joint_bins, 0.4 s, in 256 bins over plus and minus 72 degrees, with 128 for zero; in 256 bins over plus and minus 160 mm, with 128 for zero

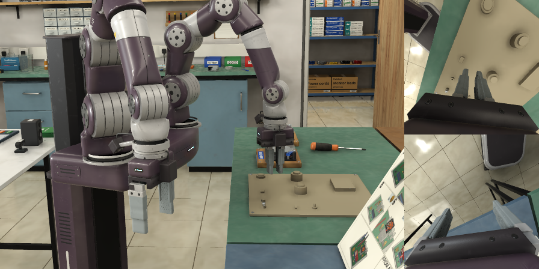R joints 41 1 30 115 0 34 -41, 285 -382 139, 0 0 -100, 0 100 0, 94. L joints 3 7 39 111 -1 22 -55, 354 204 73, 0 1 -100, 80 59 0, 18. Torso joints 678. Base. Camera 770 -1222 529, -40 89 -23, 91 41 -2

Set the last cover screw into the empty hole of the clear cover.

128 128 128 128 128 128 128 255 97 135 127 121 128 129 193 48 128 128 128 128
